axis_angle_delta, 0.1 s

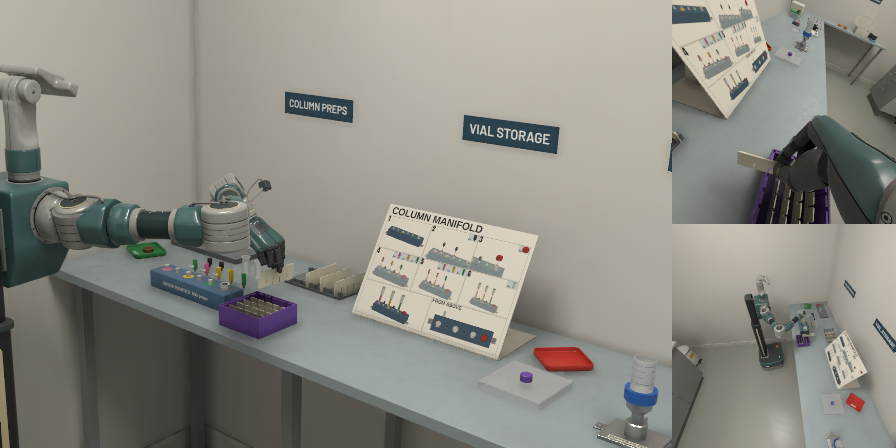R 460 -407 974, 29 -5 -95, -21 -98 -1, 0, tips 15 39 124, 17 52 126, 6 44 67, -10 41 59, -22 40 54. Base. Camera -1134 -1576 1633, 82 51 -27, 54 -84 3

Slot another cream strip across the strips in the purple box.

position: -4.8 -1.7 -0.9; rotation: -0.07 0.69 -0.72 1.4; gripper: 0.0; thumb: 0.1 0.6 -0.2; index: 0.1 -0.5 -0.2; middle: 0.0 0.0 0.0; ring: 0.0 0.0 0.0; little: 0.0 0.0 0.0
base: 0.0 0.0 0.0
